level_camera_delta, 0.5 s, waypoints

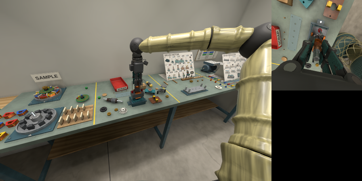R 10 300 566, 0 100 1, 32 1 -95, 23. Base. Head -15 33. Camera 478, 0 54 84, 100 0 0

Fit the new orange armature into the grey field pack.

R500510499500500500477 B500500500 E499500
